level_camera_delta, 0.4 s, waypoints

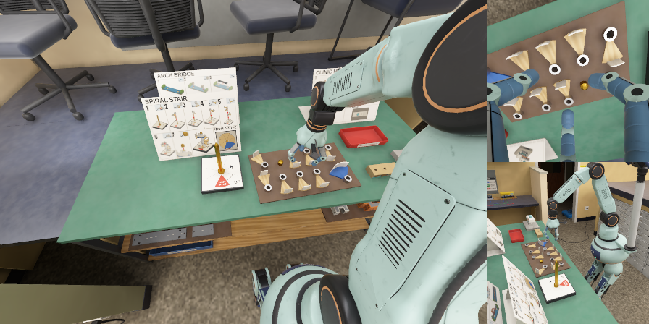R 221 521 400, 0 100 0, -78 0 63, 65, tips 0 -48 146, 32 19 147, -32 19 147. Base. Camera 726, 0 81 58, 100 0 0

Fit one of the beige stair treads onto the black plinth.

R446553514501536501473t500520500i490494500m510494500
